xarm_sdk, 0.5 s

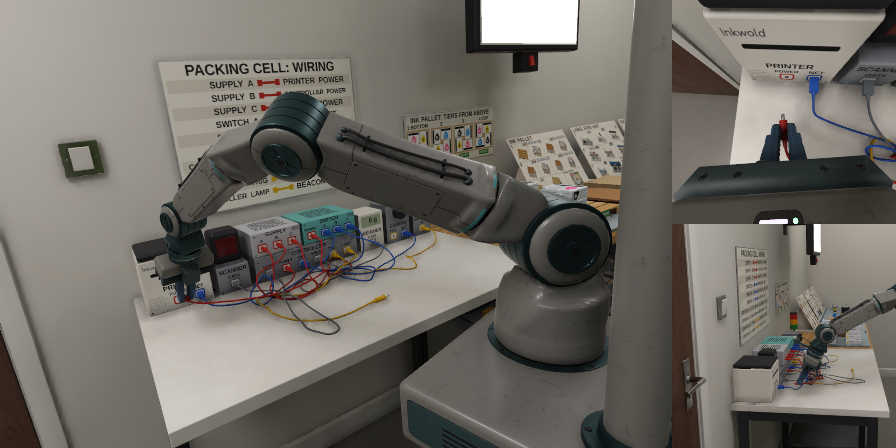R 735 279 70, 46 -2 -89, -6 -100 0, 10. Base. Camera -139 569 415, 73 -64 -25, -68 -73 -10
arm.set_servo_cartesian([735.0, 278.8, 69.6, -179.7, -27.6, -3.5])
arm.set_gripper_position(78)
base.move(0.0, 0.0, 0.0)

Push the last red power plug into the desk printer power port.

arm.set_servo_cartesian([789.9, 270.6, 34.5, -180.0, -28.2, -11.9])
arm.set_gripper_position(4)
base.move(0.1, 0.0, 0.0)
